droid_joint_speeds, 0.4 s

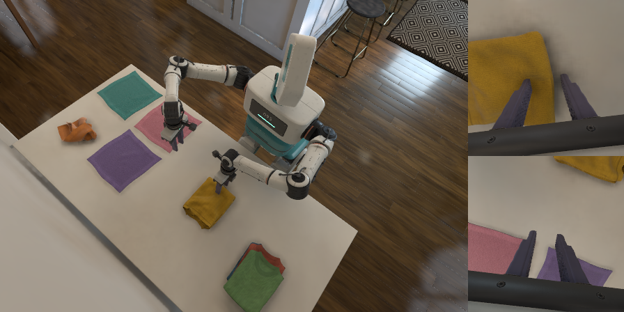R joints 108 41 -88 89 -76 104 -55, 486 -224 1003, -1 0 -100, 97 24 0, 34. L joints 104 13 -110 101 -88 71 1, 438 17 825, 15 1 -99, -99 -7 -15, 52. Torso joints 281. Base. Camera 860 332 2128, -40 -26 -88, -67 73 9

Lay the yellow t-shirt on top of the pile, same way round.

[0.00, 0.00, 0.00, 0.00, 0.00, 0.00, 0.00, 0.73, -0.02, 0.00, -0.02, 0.00, -0.03, -0.02, 0.01, 0.59, 0.000, 0.000, 0.000, 0.000]
